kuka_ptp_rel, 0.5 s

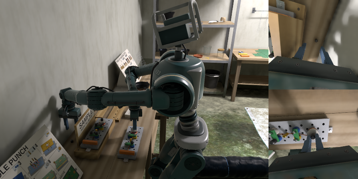R joints 71 22 -101 126 65 -87 97, 260 -39 58, 0 -1 -100, 16 -99 1, 15. L joints 89 10 -108 51 -80 76 -50, 595 92 104, 0 1 -100, 100 0 0, 48. Torso joints 419. Base. Camera 50 1036 781, 17 -90 -40, -98 -18 -2

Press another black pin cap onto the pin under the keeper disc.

R: PTP_REL {A1 -0.87, A2 0.14, A3 -0.81, A4 -0.96, A5 -1.25, A6 0.84, A7 -0.65}
R: GRIP(0.0)
L: PTP_REL {A1 -0.06, A2 -0.15, A3 0.02, A4 -0.34, A5 0.05, A6 0.07, A7 -0.18}
